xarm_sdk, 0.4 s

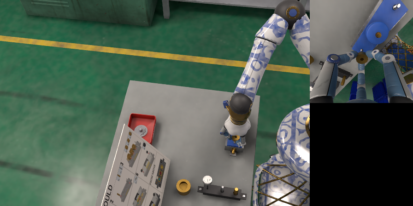R 380 49 96, -1 0 -100, -100 -7 0, 23, tips 0 -19 146, 18 11 147, -16 10 146. Base. Camera 417 793 1558, 17 -50 -85, -98 -19 -9
arm.set_servo_cartesian([379.9, 48.6, 96.5, 179.7, 0.1, -85.7])
arm.set_gripper_position(139)
arm.move_thumb(0.0, -19.1, 146.4)
arm.move_index(17.8, 10.9, 146.8)
arm.move_middle(-16.3, 9.5, 146.1)
base.move(0.0, 0.0, 0.0)

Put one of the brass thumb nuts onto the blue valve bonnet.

arm.set_servo_cartesian([380.6, 48.5, 83.5, 179.7, 0.1, -85.8])
arm.set_gripper_position(50)
arm.move_thumb(0.0, -10.5, 142.6)
arm.move_index(4.0, 2.6, 139.8)
arm.move_middle(-5.5, 4.7, 141.3)
